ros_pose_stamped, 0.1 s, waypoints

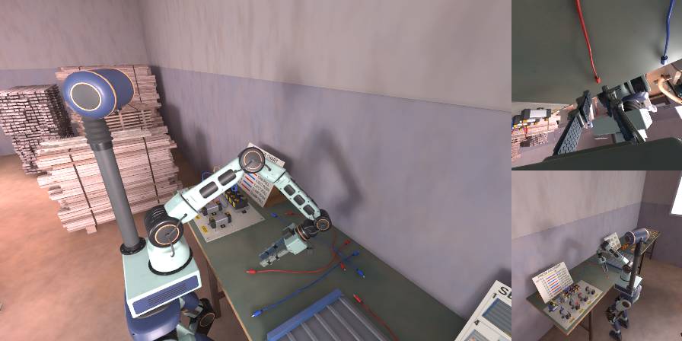R 370 -87 73, -67 35 -65, -46 -89 -1, 28. Base. Camera -15 -695 818, 45 78 -43, 86 -50 -2
pose: {position: {x: 0.3697, y: -0.0872, z: 0.0734}, orientation: {x: -0.883, y: 0.213, z: 0.405, w: 0.103}}
gripper: {position: 0.0277}
base: {forward: 0.0000, left: 0.0000, turn_left: 0.000}

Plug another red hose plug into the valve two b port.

pose: {position: {x: 0.3665, y: -0.0943, z: 0.0691}, orientation: {x: -0.879, y: 0.221, z: 0.410, w: 0.104}}
base: {forward: 0.0000, left: 0.0002, turn_left: 0.000}
